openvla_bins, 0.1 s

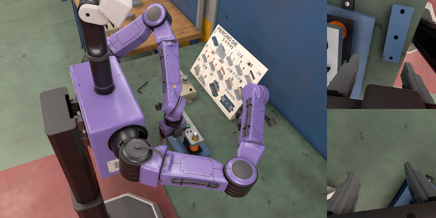R 322 97 1196, 0 70 71, -53 61 -59, 72. L 35 131 1201, 0 69 72, -89 32 -31, 70. Base. Camera 1077, -1 -70 -71

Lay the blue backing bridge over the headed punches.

128 128 128 128 128 128 195 126 138 131 128 127 127 189 128 128 128
